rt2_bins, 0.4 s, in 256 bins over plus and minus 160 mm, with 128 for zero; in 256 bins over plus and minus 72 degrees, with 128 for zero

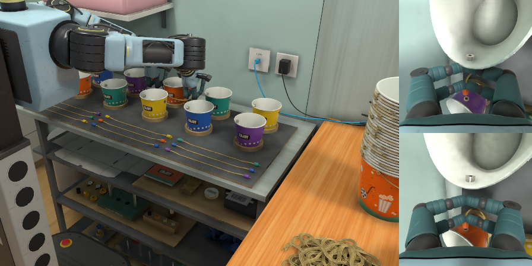R 654 -192 76, 54 0 -84, -84 -7 -53, 0, tips 19 -5 109, 19 7 109, -19 7 109, -19 -7 109. L 652 -13 85, 56 3 -83, -83 -5 -56, 0, tips 19 4 110, 19 -7 111, -19 -7 110, -19 7 110. Base. Camera -575 -930 707, 75 44 -50, 52 -86 1

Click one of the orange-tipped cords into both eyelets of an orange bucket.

0 128 128 128 128 128 128 255 128 128 128 128 128 128 128 128 128 128 128 128 128 128 128 128 128 128 255 128 128 128 128 128 128 128 128 128 128 128 128 128 128 128
